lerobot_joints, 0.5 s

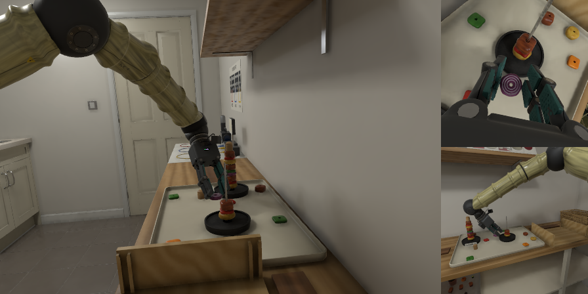R joints 118 1 49 82 -76 -90 -37, 815 13 83, 14 -60 -79, -97 -23 0, 40. Torso joints 570. Camera 656 -751 343, 22 96 -17, 97 -24 -5
{"j1.pos": 118.5, "j2.pos": 0.9, "j3.pos": 49.0, "j4.pos": 81.9, "j5.pos": -75.8, "j6.pos": -89.6, "j7.pos": -37.3, "grip.pos": 36, "t1.pos": 569.5}

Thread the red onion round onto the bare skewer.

{"j1.pos": 125.1, "j2.pos": 6.3, "j3.pos": 51.0, "j4.pos": 94.4, "j5.pos": -84.0, "j6.pos": -82.2, "j7.pos": -49.3, "grip.pos": 34, "t1.pos": 568.6}
